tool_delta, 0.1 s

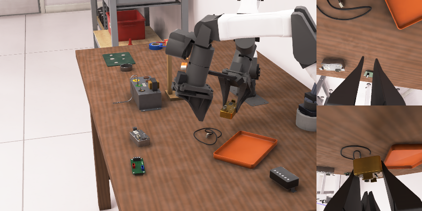R 202 640 1470, -35 77 -54, 90 11 -42, 38. L 99 599 1322, -26 96 -5, 21 1 -98, 18. Camera 706, -1 39 92, 100 3 0

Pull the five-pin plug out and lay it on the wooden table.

R478519518500500500490 L486535488500499500500
